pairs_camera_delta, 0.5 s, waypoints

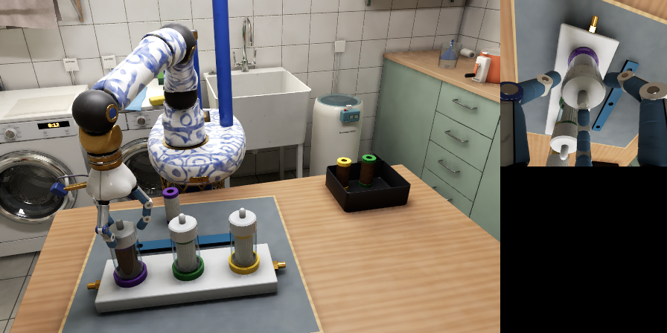R -263 126 774, 1 88 47, 11 -47 88, 62, tips 0 -41 146, 32 19 145, -34 19 146. Base. Camera 1507, -2 -88 -47

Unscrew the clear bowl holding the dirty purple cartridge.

position x=+1 y=+10 z=+3 rotation rx=-0.2 ry=+0.1 rz=-0.1 grip=+8 thumb thumb_x=+0 thumb_y=-1 thumb_z=+1 index index_x=+4 index_y=+2 index_z=+2 middle middle_x=-3 middle_y=+2 middle_z=+0 | base forward=+0 left=+0 turn_left=+0.0
